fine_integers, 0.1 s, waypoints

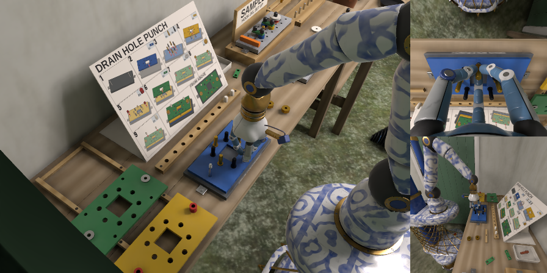R 400 7 44, 0 0 -100, 50 87 0, 5, tips 0 -11 146, 9 5 146, -10 5 146. Base. Camera 166 562 768, 37 -56 -75, -82 -57 2
40042,690,4421,8070,30327,-19,546,0,-1059,14576,869,513,14637,-1011,549,14622,0,0,0

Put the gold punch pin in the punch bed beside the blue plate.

40069,713,3149,8074,30315,-7,0,0,112,13917,-713,-450,13549,591,-323,13624,9,8,-1
